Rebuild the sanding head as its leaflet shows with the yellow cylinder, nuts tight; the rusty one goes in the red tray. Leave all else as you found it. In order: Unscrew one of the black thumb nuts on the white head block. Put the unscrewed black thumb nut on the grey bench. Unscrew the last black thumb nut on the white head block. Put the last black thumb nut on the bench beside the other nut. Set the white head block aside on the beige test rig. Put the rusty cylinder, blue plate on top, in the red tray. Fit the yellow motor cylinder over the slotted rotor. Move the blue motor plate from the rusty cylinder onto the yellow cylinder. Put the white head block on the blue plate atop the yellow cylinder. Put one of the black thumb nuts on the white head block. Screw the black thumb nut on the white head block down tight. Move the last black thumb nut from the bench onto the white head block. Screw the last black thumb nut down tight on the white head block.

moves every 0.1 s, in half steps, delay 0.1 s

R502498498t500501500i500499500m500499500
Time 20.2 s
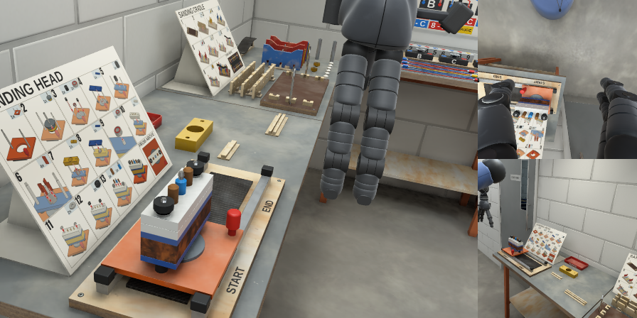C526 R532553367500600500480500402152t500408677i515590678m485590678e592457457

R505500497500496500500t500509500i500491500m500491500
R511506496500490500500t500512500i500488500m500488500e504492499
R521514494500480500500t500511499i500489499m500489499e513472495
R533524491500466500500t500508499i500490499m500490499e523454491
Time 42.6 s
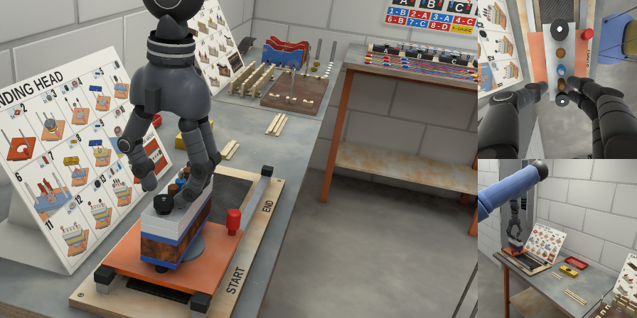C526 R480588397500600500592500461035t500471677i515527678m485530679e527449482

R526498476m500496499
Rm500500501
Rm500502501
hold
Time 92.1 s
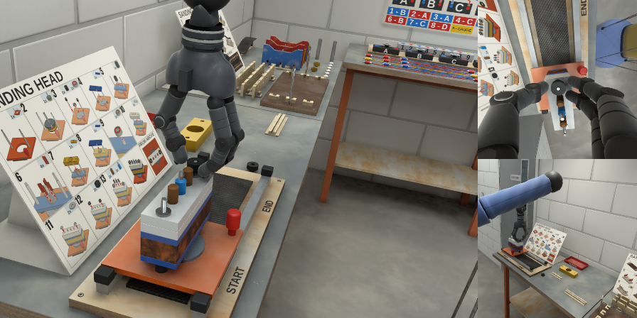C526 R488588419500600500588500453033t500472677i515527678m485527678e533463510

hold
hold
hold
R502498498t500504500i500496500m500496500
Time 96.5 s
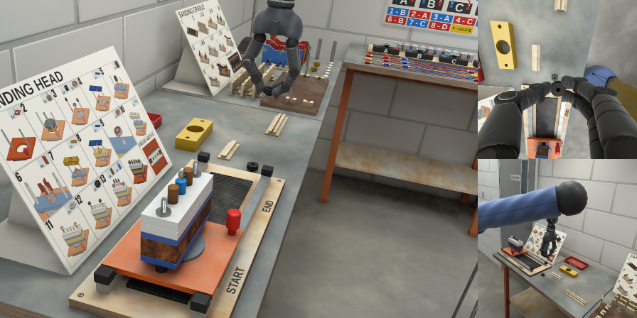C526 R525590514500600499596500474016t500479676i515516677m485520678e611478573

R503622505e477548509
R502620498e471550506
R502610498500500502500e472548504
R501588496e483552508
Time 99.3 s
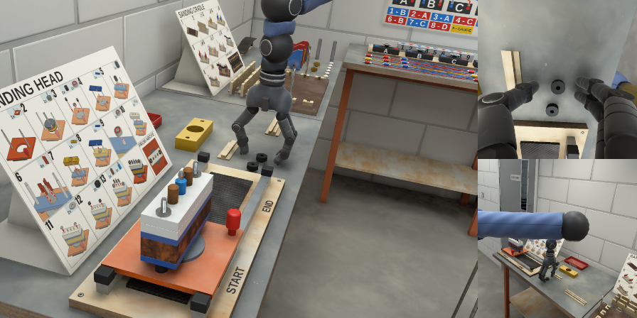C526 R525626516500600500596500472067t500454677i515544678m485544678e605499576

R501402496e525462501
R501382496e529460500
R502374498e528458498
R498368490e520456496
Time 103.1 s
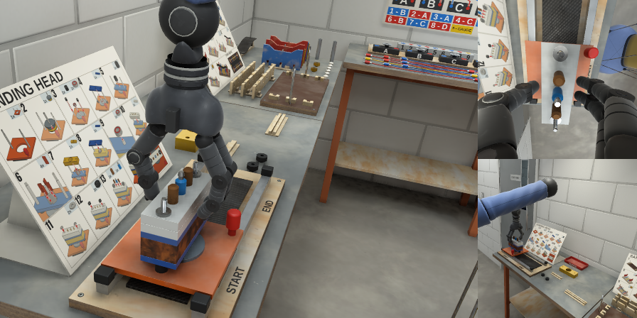C526 R484597404500600500596500472064t500456677i515543678m485543678e522472497

Rt500502500i500498500m500498500
Rt500507499i500494499m500494499
Rt500520495i500483497m500484497
Rt500533489i500474493m500474493
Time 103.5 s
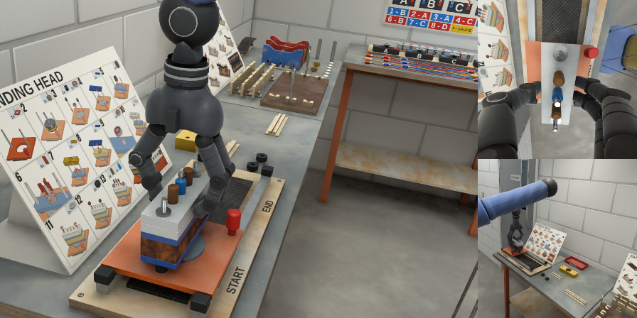C526 R484597404500600500596500472050t500463676i515536678m485536678e522472497

Rt500535487i500473492m500473492
Ri500473492m500473492
Rt500532489i500474493m500474493
Rt500530490i500475493m500475493
Rt500529490m500476493
R502494498i500476493
R502488498t500528491
R502476498
R504460497
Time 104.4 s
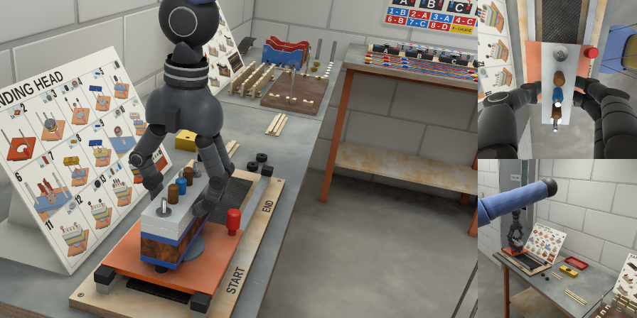C526 R484597404500600500596500472050t500464676i515536678m485536678e523471497

R504446497i500477494m500477494
R501428496
R502422498e519460502
R502428502e519462502
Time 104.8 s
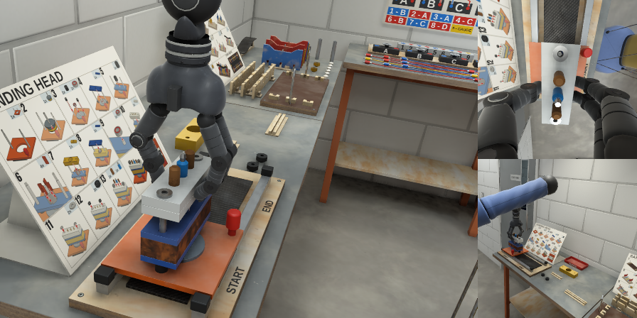C526 R484585404499600500596501472050t500464676i515536678m485536678e526464498

R503440505e520468506
R506460519e520478518
R514478538e530470526
R522492565e544464542
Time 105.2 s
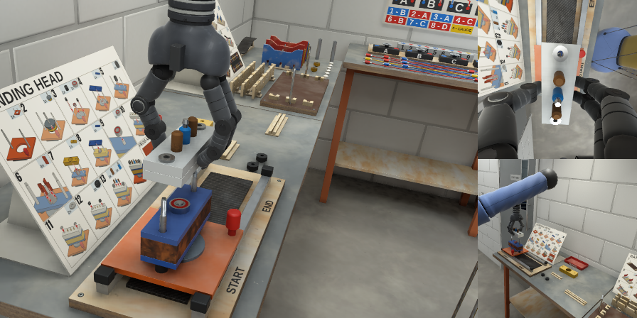C526 R485576407500600500596500472050t500464676i515536678m485536678e531457502

R526496586e552478565
R532498606e560498590
R536502613e561514597
R532512606e557518588
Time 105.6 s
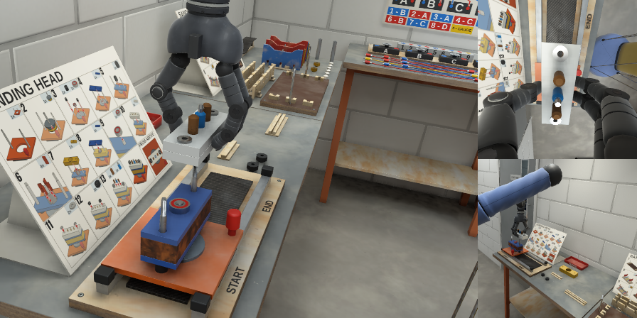C526 R491577426499600500596501472050t500464676i515536678m485536678e544455519

R529524588e546524572
R521542563e525532550
R515560544e505558544
R509586525e486572530
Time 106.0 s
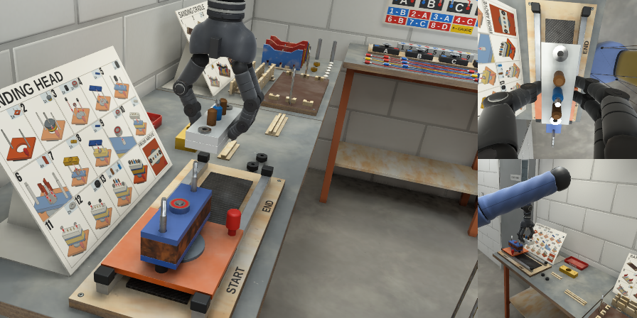C526 R496584444500600500596500472050t500464676i515536678m485536678e550462531

R507604513e472580514
R503610504e468574505
R504602499e469570500
R504582497e475558499
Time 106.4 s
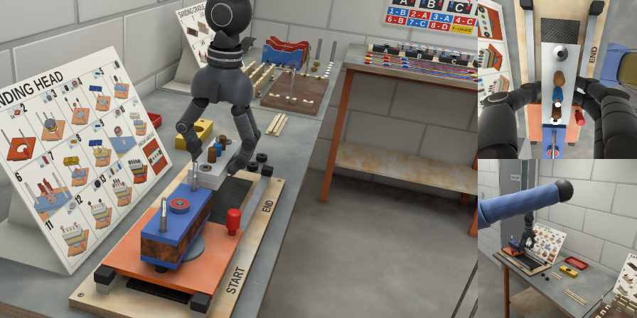C526 R497607447500600500596500472050t500464676i515536678m485536678e543478532

R504560497e484542499
R502540498e490532500
R502524498e494524501
R502514498e496516501
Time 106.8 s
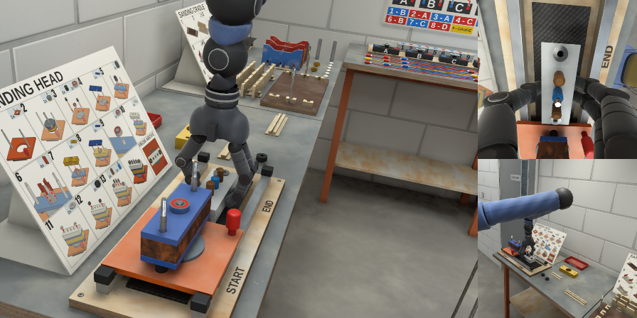C526 R497621447500600500596500472050t500464676i515536678m485536678e540485532

R502510498e496516499
R502504498e498512500
Re500508502
hold
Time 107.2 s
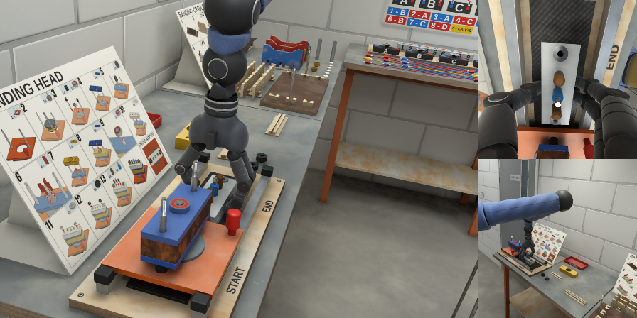C526 R497623447500600500596500472050t500464676i515536678m485536678e540486532

hold
R502502498t500521494i500483496m500483496
Rt500507499i500494499m500494499
Rt500499500i500501500m500501500
Rt500498500i500502500m500502500
Rt500497500i500503500m500503500
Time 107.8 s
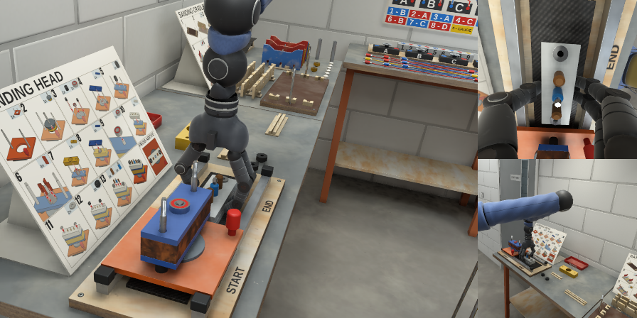C526 R497623447500600500596500472054t500462676i515538678m485538678e540486532

Rt500496500i500504500m500504500
Rt500493500i500507500m500507500
Ri500508500
Ri500507500m500503500
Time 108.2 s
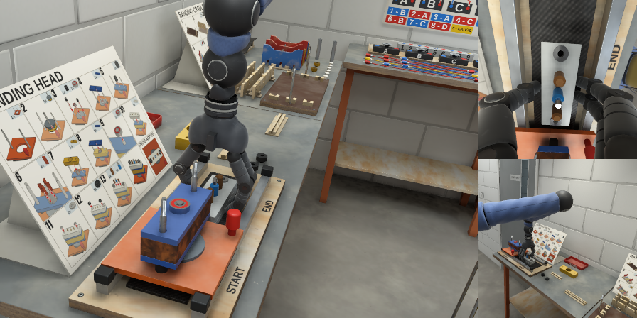C526 R497624447500600500596500472066t500456676i515544678m485544678e539487532

Ri500504500
R502496498i500499500
R502484498
R502466498
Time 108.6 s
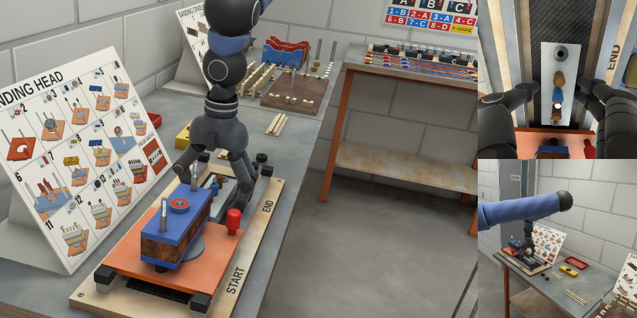C526 R497623447500600500596500472069t500454676i515546678m485545678e540486532

R502438498i500498500e517462505
R502412498e526446505
R501390496i500499500e532436506
R501380494e533434503
